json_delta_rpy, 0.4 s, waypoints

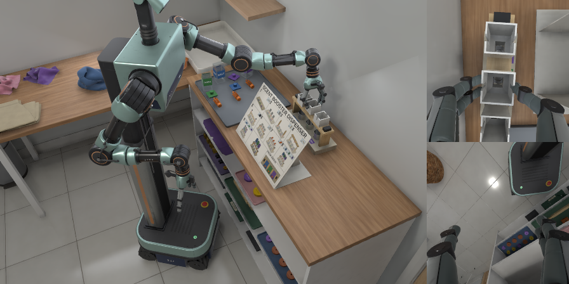R 206 -280 40, 0 -11 -99, 9 99 -11, 126, tips 0 -75 146, 12 74 147, -12 74 147. L 707 265 178, 15 -20 -97, -85 -53 -2, 46, tips 0 31 145, 12 -32 146, -12 -32 146. Base. Camera 600 -1161 1315, -19 68 -71, 97 22 -6

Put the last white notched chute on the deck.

{"right": {"position": {"x": 0.2, "y": -0.1, "z": -0.1}, "rotation": {"roll": 0.0, "pitch": 0.1, "yaw": 0.0}, "index": {"index_x": 0.0, "index_y": -0.1, "index_z": 0.0}, "middle": {"middle_x": 0.0, "middle_y": -0.1, "middle_z": 0.0}}, "left": {"position": {"x": -0.1, "y": 0.2, "z": -9.8}, "rotation": {"roll": 0.0, "pitch": -0.1, "yaw": 0.0}, "grip": 0.25, "thumb": {"thumb_x": 0.0, "thumb_y": -17.4, "thumb_z": -4.7}, "index": {"index_x": 0.0, "index_y": 14.4, "index_z": -2.8}, "middle": {"middle_x": 0.0, "middle_y": 14.5, "middle_z": -2.9}}}
